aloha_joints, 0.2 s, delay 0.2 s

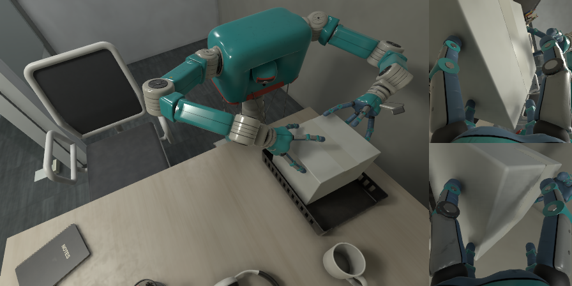R joints 96 74 -83 95 -38 46 147, 555 -177 208, 23 77 -60, 45 46 76, 126, tips 0 -72 124, 73 0 123, 0 73 123, -73 0 123. L joints 75 43 -47 91 -76 47 -7, 559 0 201, 19 -89 -42, 41 -32 85, 126, tips 0 73 123, 73 0 123, 0 -73 123, -73 0 123. Torso joints 286. Camera 821 -519 753, -59 17 -79, 41 90 -11
[1.303, 0.755, -0.823, 1.590, -1.324, 0.817, -0.128, 1.00, 0.000, 0.073, 0.123, 0.073, 0.000, 0.123, 0.000, -0.073, 0.123, -0.073, 0.000, 0.123, 1.683, 1.299, -1.442, 1.654, -0.655, 0.795, 2.563, 1.00, 0.000, -0.072, 0.124, 0.073, 0.000, 0.123, 0.000, 0.073, 0.123, -0.073, 0.000, 0.123, 0.286]

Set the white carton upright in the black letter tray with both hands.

[1.228, 0.718, -0.831, 1.592, -1.334, 0.756, -0.195, 0.92, 0.000, 0.073, 0.123, 0.053, 0.000, 0.129, 0.000, -0.041, 0.129, -0.073, 0.000, 0.123, 1.597, 1.273, -1.433, 1.677, -0.639, 0.721, 2.491, 0.93, 0.000, -0.058, 0.127, 0.073, 0.000, 0.123, 0.000, 0.073, 0.123, -0.047, 0.000, 0.129, 0.286]
